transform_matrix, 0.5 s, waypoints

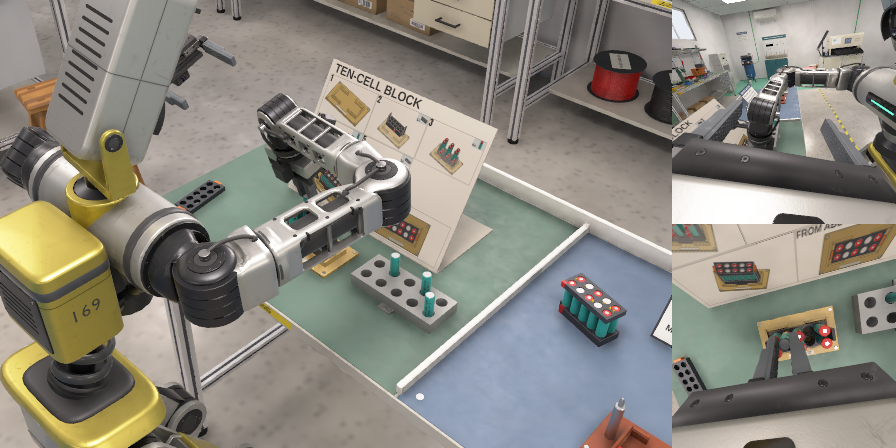R 462 5 121, 30 -1 -95, -3 -100 0, 17. L 338 126 370, 3 -100 -7, -94 0 -33, 110. Base. Camera -387 -854 996, 58 53 -62, 68 -74 0
right matrix: 0.953 -0.034 0.302 0.462 -0.031 -0.999 -0.015 0.005 0.302 0.005 -0.953 0.121; gripper: 0.017
left matrix: -0.330 -0.943 0.027 0.338 -0.075 -0.002 -0.997 0.126 0.941 -0.331 -0.070 0.370; gripper: 0.110
base: 0.000 0.000 0.000

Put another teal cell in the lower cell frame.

right matrix: 0.954 -0.034 0.298 0.462 -0.032 -0.999 -0.009 0.005 0.298 -0.001 -0.955 0.091; gripper: 0.032
left matrix: -0.331 -0.943 0.027 0.338 -0.075 -0.002 -0.997 0.126 0.941 -0.332 -0.070 0.370
